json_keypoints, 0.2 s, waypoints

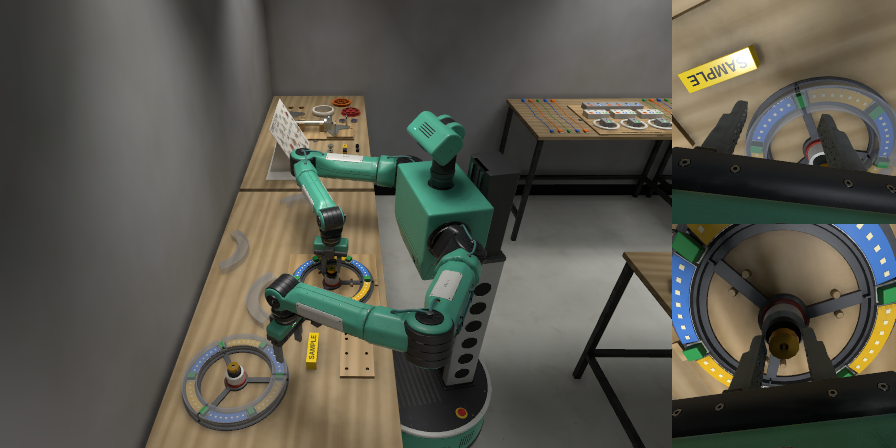R 404 -16 83, 0 0 -100, -95 31 0, 38. L 578 338 128, 0 0 -100, 66 75 0, 73. Base. Camera 577 1145 1104, -13 -80 -58, -99 17 -1
{"right": {"points": [403.7, -16.1, 203.2, 431.1, -24.7, 83.1, 376.0, -6.7, 83.2]}, "left": {"points": [577.4, 338.1, 247.8, 608.7, 372.6, 127.8, 547.0, 303.1, 127.7]}, "base": [0.0, 0.0, 0.000]}

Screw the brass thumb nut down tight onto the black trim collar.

{"right": {"points": [402.8, -15.6, 202.5, 412.9, -18.5, 82.5, 394.1, -11.5, 82.4]}, "left": {"points": [577.5, 338.3, 247.6, 608.8, 372.7, 127.6, 547.1, 303.2, 127.6]}, "base": [0.0, 0.1, 0.000]}
